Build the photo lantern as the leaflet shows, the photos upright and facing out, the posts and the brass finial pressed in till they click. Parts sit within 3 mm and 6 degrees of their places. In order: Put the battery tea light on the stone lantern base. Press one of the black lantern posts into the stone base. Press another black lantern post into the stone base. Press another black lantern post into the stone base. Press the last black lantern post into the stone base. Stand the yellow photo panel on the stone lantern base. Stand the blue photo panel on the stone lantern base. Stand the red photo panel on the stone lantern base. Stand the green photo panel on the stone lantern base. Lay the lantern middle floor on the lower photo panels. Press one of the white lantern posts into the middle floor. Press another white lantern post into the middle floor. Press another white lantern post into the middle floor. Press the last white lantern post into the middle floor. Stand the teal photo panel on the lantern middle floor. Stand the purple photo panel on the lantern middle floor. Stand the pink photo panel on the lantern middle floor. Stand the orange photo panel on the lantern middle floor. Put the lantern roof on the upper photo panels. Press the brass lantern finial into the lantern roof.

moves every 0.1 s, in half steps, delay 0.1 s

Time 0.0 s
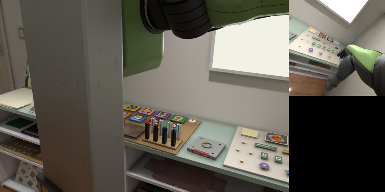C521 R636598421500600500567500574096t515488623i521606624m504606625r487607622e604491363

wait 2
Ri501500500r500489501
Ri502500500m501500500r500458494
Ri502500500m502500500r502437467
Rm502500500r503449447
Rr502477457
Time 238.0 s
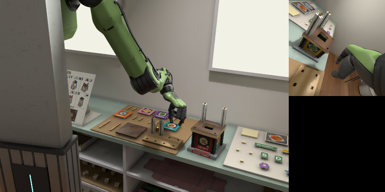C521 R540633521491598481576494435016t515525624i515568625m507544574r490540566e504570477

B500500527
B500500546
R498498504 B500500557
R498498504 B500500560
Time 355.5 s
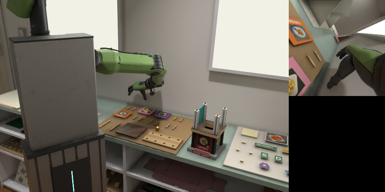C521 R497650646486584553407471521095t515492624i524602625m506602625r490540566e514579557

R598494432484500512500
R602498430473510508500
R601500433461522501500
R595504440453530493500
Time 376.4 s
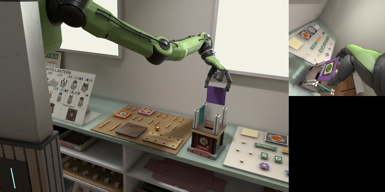C521 R586594533487596477580497441079t515497625i524595625m506588625r490542559e516550509

hold
R499500497502508501500
R498502493503512499500
R497506495
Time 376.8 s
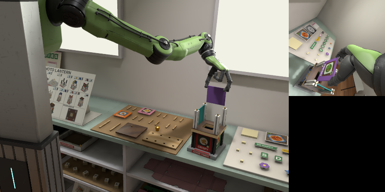C521 R586595533486597479577497437079t515497625i524595625m506588625r490542559e516549510

R499506497500502500500
R498504499t499506501
hold
hold
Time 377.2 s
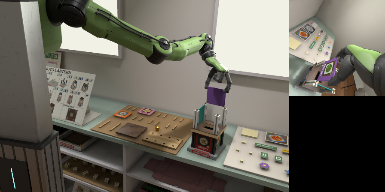C521 R585596532486597479577497436079t514497625i524595625m506588625r490542559e516549510

hold
R499500497500502500500t502506501
R497502497
hold
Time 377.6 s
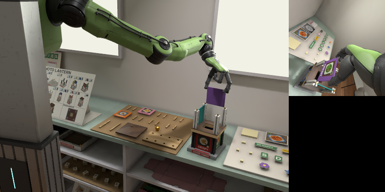C521 R585596532486597479576497435079t515497625i524595625m506588625r490542559e516549510

hold
hold
R498502499499498502500
R498504499
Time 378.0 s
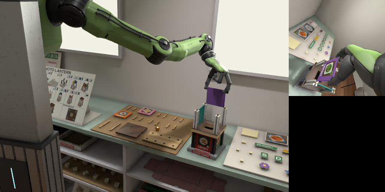C521 R585596532485596478577497436079t515497625i524595625m506588625r490542559e516549510

R500506500
R500506500
R498506499
R500506500
